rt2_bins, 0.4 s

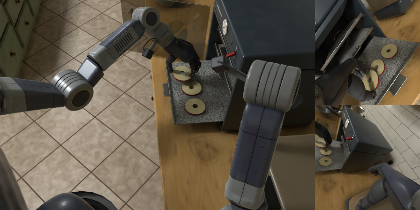R 526 -273 281, 0 0 -100, 100 0 0, 96, tips 15 -12 123, 21 106 124, 4 106 125, -13 107 122, -28 104 102. L 685 59 89, 13 4 -99, -45 89 -2, 58, tips 15 -9 124, 21 -80 126, 4 -83 126, -12 -76 122, -27 -78 109. Camera 83 -352 807, 47 41 -78, 65 -76 -1

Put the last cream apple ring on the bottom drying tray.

0 128 128 128 128 128 128 0 128 128 128 128 128 128 128 128 128 128 128 128 128 128 128 161 132 111 128 128 169 141 128 128 128 128 128 128 128 128 128 128 128 128 128 128 128
